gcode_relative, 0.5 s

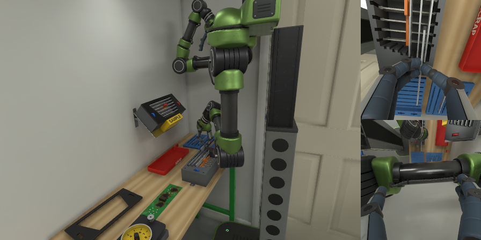R 253 -230 1513, 0 0 -100, 100 0 0, 126, tips 0 -75 146, 12 74 147, -12 74 147. L 272 -66 965, -1 -1 -100, 99 -12 -1, 0, tips 0 7 144, 12 -7 146, -12 -7 146. Base. Camera -54 969 1471, 40 -86 -31, -92 -40 -7

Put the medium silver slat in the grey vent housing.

T1 G91 G1 X-0.2 Y1.2 Z0.2
T2 G91 G1 X-22.3 Y90.2 Z-4.3 A0.0 B0.0 C0.0 S0.2
